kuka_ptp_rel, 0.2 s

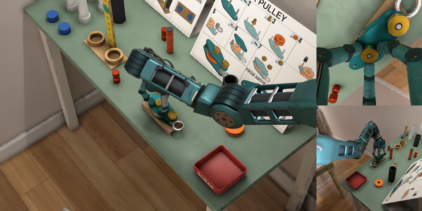R joints -15 47 54 -41 -106 -87, 602 74 65, 1 1 -100, -5 100 1, 28, tips 0 -22 152, 20 11 153, -19 11 152. Torso joints 615. Base. Camera -105 724 1316, 45 -41 -80, -70 -71 -3

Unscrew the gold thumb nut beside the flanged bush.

PTP_REL {A1 0.95, A2 5.94, A3 -12.43, A4 4.17, A5 -4.39, A6 16.45}
GRIP(23.9)
SET_thumb({thumb_x 0.0, thumb_y -0.8, thumb_z -0.2})
SET_index({index_x 0.5, index_y 0.7, index_z -1.2})
